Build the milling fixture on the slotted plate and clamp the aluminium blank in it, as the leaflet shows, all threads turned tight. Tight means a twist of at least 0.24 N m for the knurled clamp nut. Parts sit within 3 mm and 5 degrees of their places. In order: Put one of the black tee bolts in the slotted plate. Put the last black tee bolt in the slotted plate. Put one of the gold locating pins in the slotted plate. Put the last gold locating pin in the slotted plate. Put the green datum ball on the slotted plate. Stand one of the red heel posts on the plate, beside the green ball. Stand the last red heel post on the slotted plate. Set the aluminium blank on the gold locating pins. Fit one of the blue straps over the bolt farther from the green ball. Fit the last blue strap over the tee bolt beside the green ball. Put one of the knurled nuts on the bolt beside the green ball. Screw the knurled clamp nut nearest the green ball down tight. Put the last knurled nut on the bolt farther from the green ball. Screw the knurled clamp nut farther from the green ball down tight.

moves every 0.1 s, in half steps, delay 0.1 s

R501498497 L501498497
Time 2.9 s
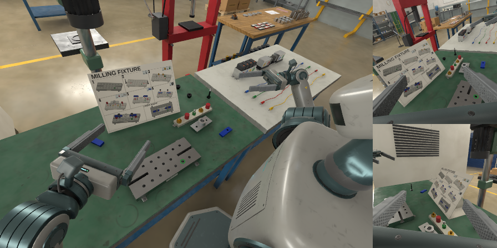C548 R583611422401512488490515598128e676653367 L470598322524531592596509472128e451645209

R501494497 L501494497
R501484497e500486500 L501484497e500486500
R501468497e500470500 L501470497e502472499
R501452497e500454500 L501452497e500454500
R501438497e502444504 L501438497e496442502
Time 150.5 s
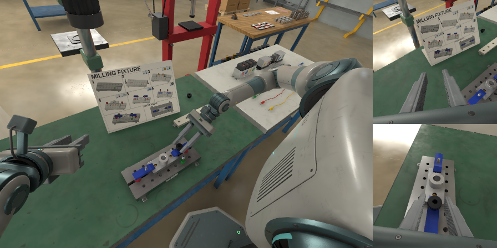C548 R510659354440565453439500579042e625600424 L437603320491562578599500512035e444578184

R501498497520500476500
R503500501525500469503
R503500501529500462500
R503500503530502460500
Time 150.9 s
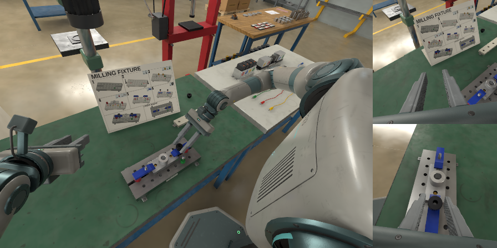C548 R510659354449577460438500579045e615603424 L437603320490562578599500512035e444578184

R503500503532500459500
R506500504532500459500e368510495
R506502504532500459500
R506502504533500461500
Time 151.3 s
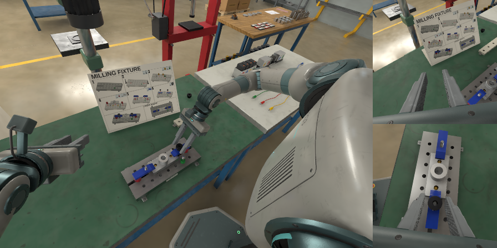C548 R510660354468592475439500579045e595606423 L437603320490562578599500512035e444578184

R508504503533500461500
R508502503533500461500
R508502503528500465500
R505500502522500472500e408484481
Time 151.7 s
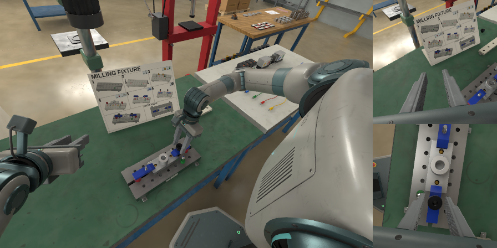C548 R511661355489599492439500579045e574607419 L437603320490562578599500512035e444578184

R505500502513500481500
hold
hold
hold
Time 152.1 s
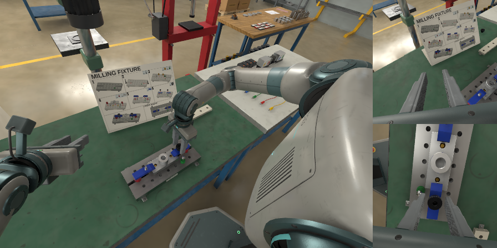C548 R511661355500600500439500579045e567605418 L437603320491562578599500512035e445578184

hold
hold
R502500499501500502497
R502500499501492502500
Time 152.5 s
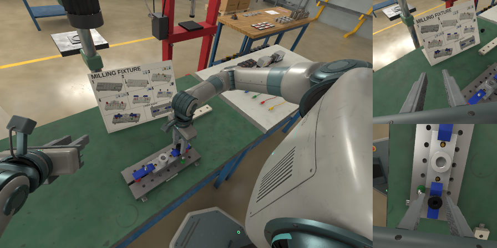C548 R511661355500600500439500579045e567605418 L437603320491562578599500512035e445578184

R503500501501456502500
R503498501500414500500
R503498501500382500500
R502498499500368500500
